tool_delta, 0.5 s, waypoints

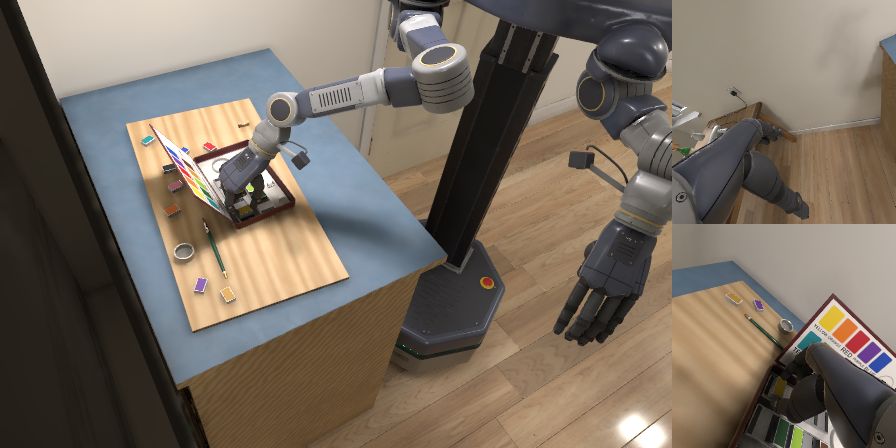R -130 837 736, 0 100 0, -84 0 -54, 14, tips 15 27 124, 15 66 125, 7 46 62, -10 43 56, -22 41 51. L 401 630 408, 0 100 0, 51 0 86, 96, tips 15 12 123, 21 -106 124, 4 -106 125, -13 -107 122, -28 -104 102. Base. Camera 877, 6 76 64, 100 -8 0

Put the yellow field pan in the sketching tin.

R500500507500499500486t502521494i503480493m500500500r500500500l500500500 L500500500 B500500500
